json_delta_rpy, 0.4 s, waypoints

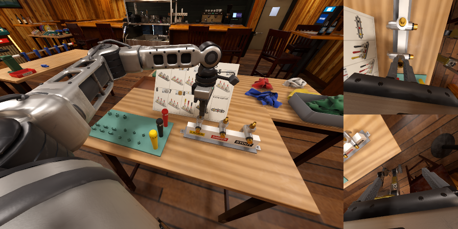R 377 -282 311, 0 0 -100, 0 -100 0, 110. L 472 143 153, 2 -10 -99, -99 -15 0, 16. Base. Head 34 42. Camera 109 47 455, 61 42 -67, 57 -82 0

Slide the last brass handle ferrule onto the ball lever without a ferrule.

{"right": {"position": {"x": 0.1, "y": 0.1, "z": 0.0}}, "left": {"position": {"x": -0.1, "y": 0.0, "z": -21.3}, "grip": 0.00}, "base": {"forward": -0.1, "left": 0.0, "turn_left": 0.0}, "head": {"pan": -0.1, "tilt": -0.1}}
